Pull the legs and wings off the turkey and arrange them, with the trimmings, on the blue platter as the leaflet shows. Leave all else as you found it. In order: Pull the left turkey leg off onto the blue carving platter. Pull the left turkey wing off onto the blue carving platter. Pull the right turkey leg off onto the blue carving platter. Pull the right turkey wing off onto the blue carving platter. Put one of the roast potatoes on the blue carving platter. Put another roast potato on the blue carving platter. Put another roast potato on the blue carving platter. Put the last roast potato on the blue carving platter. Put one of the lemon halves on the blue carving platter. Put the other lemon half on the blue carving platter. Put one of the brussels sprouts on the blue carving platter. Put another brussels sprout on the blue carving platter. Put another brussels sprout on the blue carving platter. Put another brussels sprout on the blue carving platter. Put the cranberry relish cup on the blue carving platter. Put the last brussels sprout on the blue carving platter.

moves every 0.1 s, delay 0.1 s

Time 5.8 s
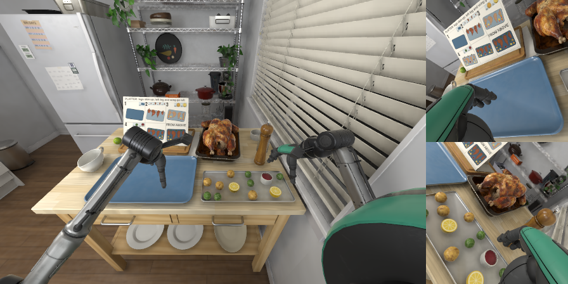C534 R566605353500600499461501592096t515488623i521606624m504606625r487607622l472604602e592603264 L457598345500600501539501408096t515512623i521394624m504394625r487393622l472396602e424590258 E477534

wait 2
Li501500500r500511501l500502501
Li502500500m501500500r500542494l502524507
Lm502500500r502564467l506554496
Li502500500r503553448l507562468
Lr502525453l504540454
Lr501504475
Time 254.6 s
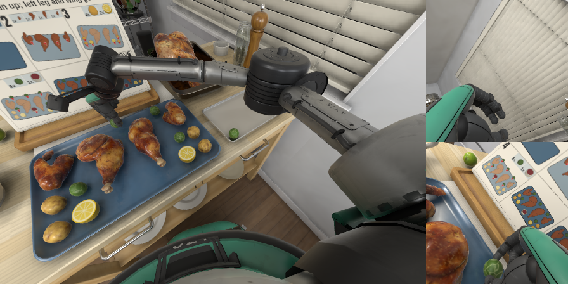C555 R425596332500600499413501550015t515526624i515567625m507545563r490543556l478542551e531544312 L439510338545550574475586457014t515468624i524438625m506439625r490460566l478461560e376525218 E486549

R501509500t500499500i500501500
Rt500498500i500501500
Rt500498500i500502500
Rt500497500i500503500
hold
Ri500502500m500499504r500498502l500499501
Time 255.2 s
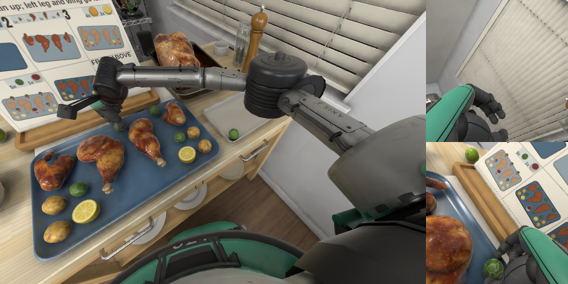C555 R425600332500600499413501550021t514521624i515571625m507545563r490543556l478542551e531545312 L439511338545550574475586457014t515468624i524438625m506439625r490460566l479461560e376526218 E486549

R500499500i500502500m500499505r500497503
R500499501r500498503
Ri500502500l500500501
Rl500500501
R500500500500501500500r500501501l500500501
Ri499503500l501500501
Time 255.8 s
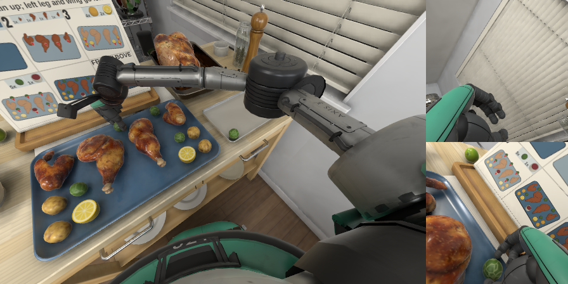C555 R425599332500600499413501550022t514521624i515571625m507544568r490540559l478541552e531545312 L439511338545550574475587457014t515468624i524438625m506439625r490460566l478461560e376525218 E486549

R500494500r500501501l501500502
R500484500r500500501
R504474502t500494500i500507500m500500503r500500502l501498503
R511467504500501500500t501489500i501511500m500500505r500500503l500498503
R525469509500503500500t501487500i501512500r500500503l500499504e523484509
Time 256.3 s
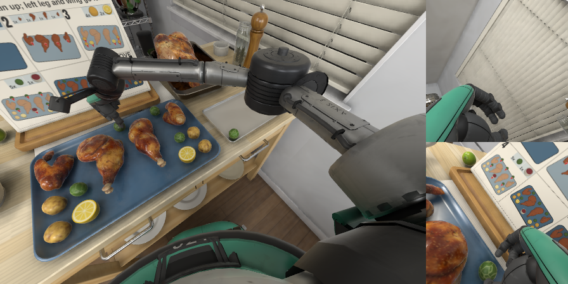C555 R425594332500600500414500551024t514520624i514575625m507544568r490541561l479541555e531543312 L439511338545550574475587457014t515468624i524438625m506439625r490460566l478461560e376525218 E486549

R540476516500503500500m500500503l500500503e538487511
R551485521500503500500t500495500m500500502r500500502e547492510
R555489523
R555491522499502499500r500500502l500500501
R555494522499502499500r500499501
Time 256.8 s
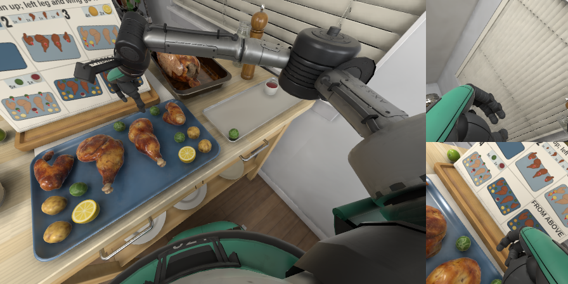C555 R445582341500600500416499554043t515507624i515587625m507544574r490541564l479539559e551538317 L439511338545550574475586457014t515468624i524438625m506439625r490460566l479461560e376525218 E486549

R555495522r500499501e549499496
R556496522500502500500e548499493
R555496523e544499491
R555497523499502499500e540500489
R555497522499502499500e538500487
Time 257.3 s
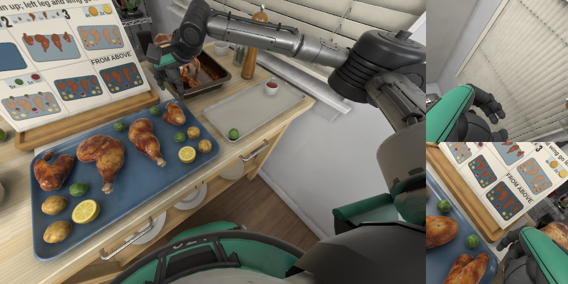C555 R473579352499600501418499557044t515507624i515587625m507544574r490540566l478539559e575537314 L439510338545550574475587457014t515468624i524438625m506439625r490460566l479461560e376525218 E486549

R555497522e536500485
R555498522500501500500e533500484
R555499522500502500500
R554500522
R554500522
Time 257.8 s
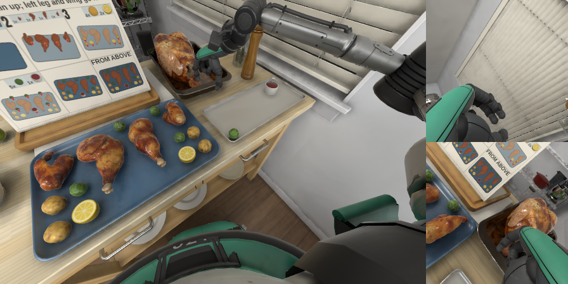C555 R502579364500600500420500560044t515507624i515587625m507544574r490540566l478539559e594538306 L439511338545550574475586457014t515468624i524438625m506439625r490460566l479461560e376525218 E486549

R555500523500502499500
R555500522
R554501522500502500500e515497488
R554502522500502500500
R555503523500502500500
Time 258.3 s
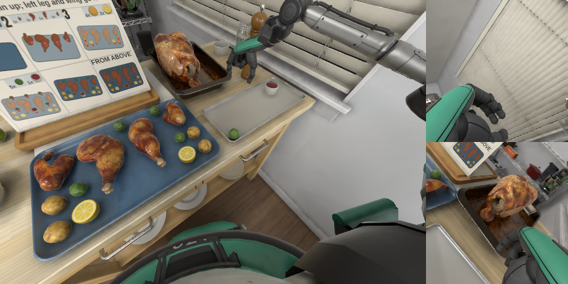C555 R530579376500600500421500562044t515507624i515587625m507544574r490540566l478539559e605538298 L439511338545550574475587457014t515468624i524438625m506439625r490460566l479461560e376525218 E486549

R555505522500502500500
R554507522500502500500
R553509521500503500500
R544511518500503500500
R531513513500503499500
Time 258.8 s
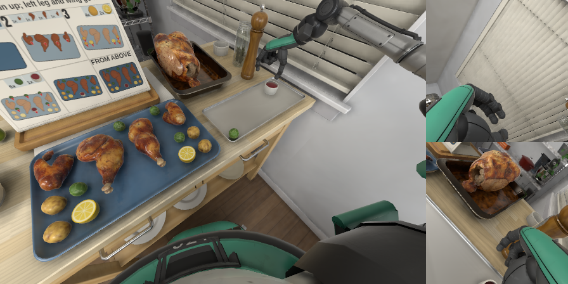C555 R558582387499600500424500565044t515507624i515587625m507544574r490540566l478539559e608539295 L439510338545550574475586457014t515468624i524438625m506439625r490460566l479461560e376525218 E486549

R517512507500502499500
R507506503
hold
hold
hold
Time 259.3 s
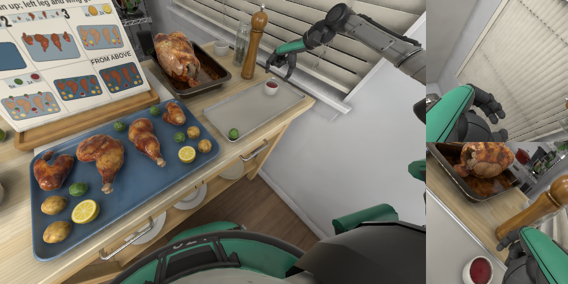C555 R567586391500600500426500567044t515507624i515587625m507544574r490540566l478539559e607541296 L439510338545550574475586457014t515468624i524438625m506439625r490460566l479461560e376525218 E486549

hold
R499508499
R499517498
R499524498e501503499
R499524499t500503500i500496500
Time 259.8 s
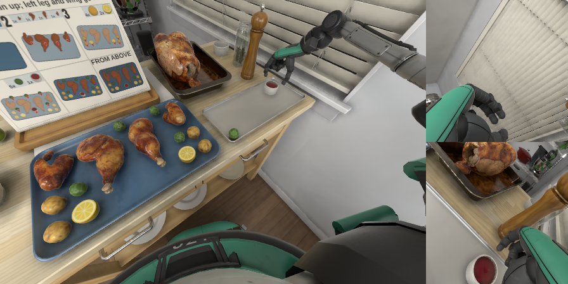C555 R567591390500600500426500567044t515507624i515587625m507544574r490540566l478539559e607542295 L439510338545550574475586457014t515468624i524438625m506439625r490460566l479461560e376525218 E486549

R500521500t500505500i500494500
R499517500i500494500
R500510500t500504500i500494500
Rt500504500i500495500
Ri500495500
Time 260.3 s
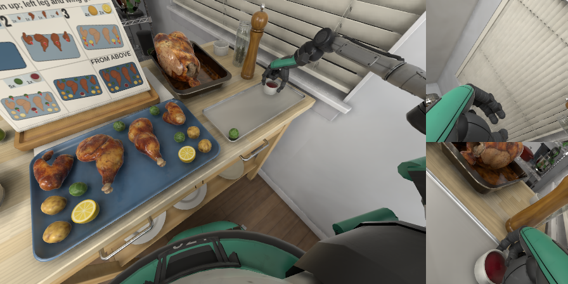C555 R567599390500600500426500567034t515512624i515579625m507544574r490540566l478539559e607544295 L439510338545550574475586457014t515468624i524438625m506439625r490460566l478461560e376525218 E486549

R500499499t500499500i500500501
R500494500t501512499i501488499m500500499r500500499l501500499
R500487500t502525496i503475495m500500497r500500497l501500497
R500478500t503535492i504466490
R500472499m500500497r500500497
R500475499t502536490i503465489m500500497r500500497l500500498
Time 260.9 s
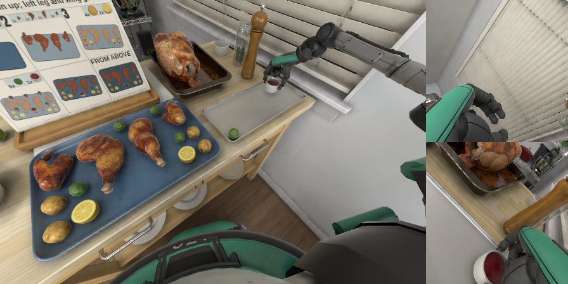C555 R567595390500600500426500567031t515514624i516577625m507544572r490540563l479540557e607543295 L439510338545550574475586457014t515468624i524438625m506439625r490460566l478461560e376525218 E486549

R500483500m500500497l500500498
R500492500m500500497r500500497l500500498
Rm500500497r500500497l500501498
R500499500
Rm500500497r500501498l500501498
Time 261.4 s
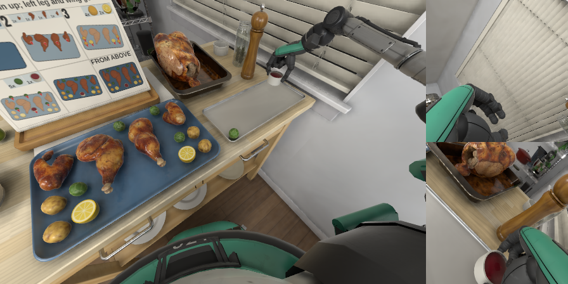C555 R567587390500600500426500567031t515515624i513577625m507544567r491540559l479540554e608541295 L439510338545550574475586457014t515468624i524438625m506439625r490460566l478461560e376525218 E486549

hold
hold
R499499499m500501498r499501499l500501498
hold
R500499499
Rt501535490i506465489r500501499
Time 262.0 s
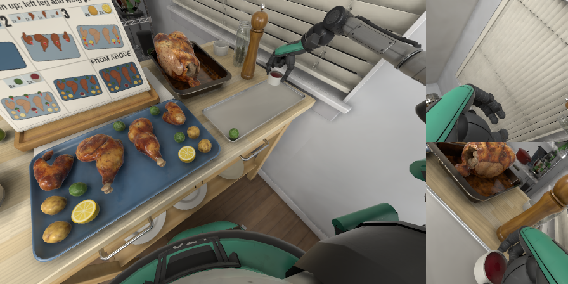C555 R567587390500600500426500567031t515515624i513577625m507545563r490541557l478542551e608541295 L439510338545550574475586457014t515468624i524438625m506439625r490460566l479461560e376525218 E486549

hold
hold
R498489497500497500500
R494479494500493500500
R485469485500489500500
R475466476500487500500
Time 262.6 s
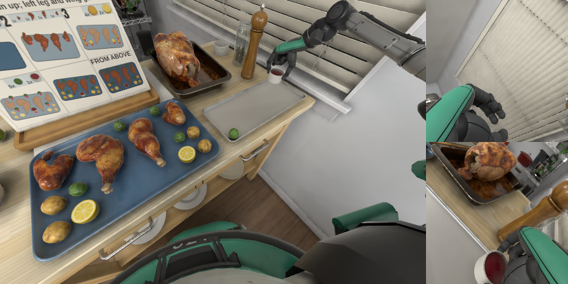C555 R566583389500600500423500564031t515515624i514577625m507545563r490542556l478542551e608540295 L439510338545550574475586457014t515468624i524438625m506439625r490460566l479461560e376525218 E486549

R468468468500487500500
R464475464500488500500e507491493
R461481462500489500500
R461484462499491500500
R460488461499491500500
